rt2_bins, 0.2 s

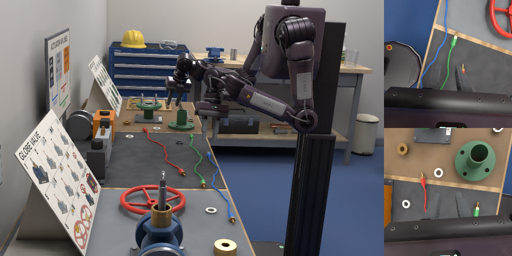R 487 -243 150, 21 -30 -93, -96 -25 -13, 29. L 359 270 149, 6 30 -95, 96 25 14, 29. Base. Camera 504 1828 627, -5 -96 -28, -100 4 5

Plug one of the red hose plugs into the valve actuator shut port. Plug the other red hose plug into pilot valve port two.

0 128 128 128 128 128 128 187 128 128 128 128 128 128 188 151 110 136
